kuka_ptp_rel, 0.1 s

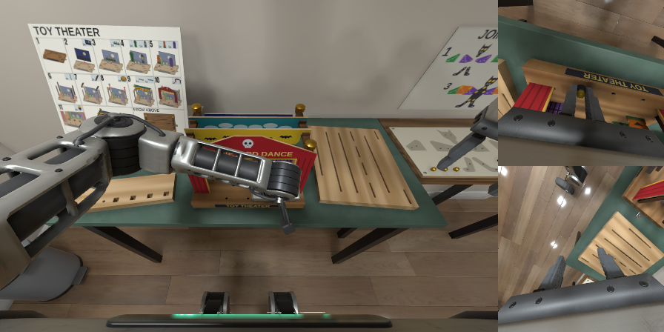R joints 85 92 -68 129 -79 103 -97, 289 -365 283, -1 0 -100, 71 70 -1, 60. L joints 70 3 -104 97 -132 82 -77, 375 -62 50, 35 0 -94, 0 100 0, 16. Torso joints 423. Base. Head 0 52. Camera 114 1 529, 62 0 -79, 0 -100 0

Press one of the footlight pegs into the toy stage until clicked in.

R: PTP_REL {A1 -0.05, A2 -0.09, A3 -0.05, A4 -0.17, A5 -0.06, A6 -0.02, A7 -0.09}
L: PTP_REL {A1 -0.27, A2 -0.12, A3 -0.21, A4 -0.51, A5 -0.18, A6 -0.37, A7 -0.12}
L: GRIP(0.0)
